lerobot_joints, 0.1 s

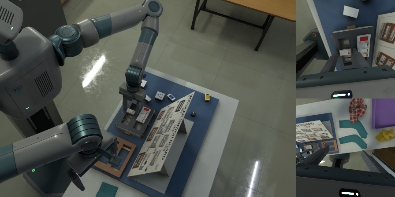R joints 124 21 -99 85 -59 97 -117, 595 -78 1279, 0 0 -100, 0 -100 0, 128. L joints 86 79 -116 142 -113 63 -8, 347 330 868, 4 -17 -98, 96 27 0, 60. Torso joints 742. Base. Camera 892 -219 2133, -35 44 -83, 76 65 3
{"right_j1.pos": 124.1, "right_j2.pos": 20.9, "right_j3.pos": -99.2, "right_j4.pos": 84.6, "right_j5.pos": -58.8, "right_j6.pos": 96.6, "right_j7.pos": -117.1, "right_grip.pos": 100, "left_j1.pos": 86.3, "left_j2.pos": 78.7, "left_j3.pos": -115.8, "left_j4.pos": 142.1, "left_j5.pos": -113.1, "left_j6.pos": 63.0, "left_j7.pos": -7.5, "left_grip.pos": 47, "t1.pos": 742.2, "forward.pos": 0.0, "left.pos": 0.0, "turn_left.pos": 0.0}

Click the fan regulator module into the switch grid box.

{"right_j1.pos": 124.1, "right_j2.pos": 20.9, "right_j3.pos": -99.2, "right_j4.pos": 84.6, "right_j5.pos": -58.8, "right_j6.pos": 96.6, "right_j7.pos": -117.1, "right_grip.pos": 100, "left_j1.pos": 88.3, "left_j2.pos": 81.1, "left_j3.pos": -114.9, "left_j4.pos": 143.1, "left_j5.pos": -110.1, "left_j6.pos": 65.1, "left_j7.pos": -12.4, "left_grip.pos": 47, "t1.pos": 742.3, "forward.pos": 0.1, "left.pos": 0.0, "turn_left.pos": 0.0}
